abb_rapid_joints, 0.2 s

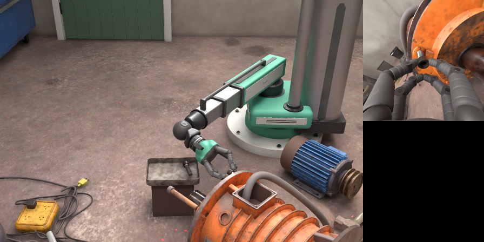R joints -56 102 102 75 -81 45, 260 730 282, -71 66 -25, 62 42 -66, 15, tips 19 -15 145, 18 16 146, -18 4 145, -18 -5 145. Torso joints 13. Camera 349 1907 1184, 6 -86 -51, -100 -6 -1
MoveAbsJ [-55.9,102.1,102.1,75.4,-81.2,45.3], vmax, fine, tool0;
g_MoveTo 15.4;
Set_thumb [19.2,-15.4,144.6];
Set_index [18.4,16.0,146.4];
Set_middle [-18.4,4.5,145.2];
Set_ring [-18.4,-5.2,145.2];
Set_torso [12.9];

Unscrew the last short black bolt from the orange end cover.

MoveAbsJ [-55.8,105.8,105.8,74.2,-81.6,19.4], vmax, fine, tool0;
g_MoveTo 0.4;
Set_thumb [18.2,2.8,136.5];
Set_index [19.4,-17.7,126.5];
Set_middle [-18.4,-25.4,125.3];
Set_ring [-18.4,24.7,125.2];
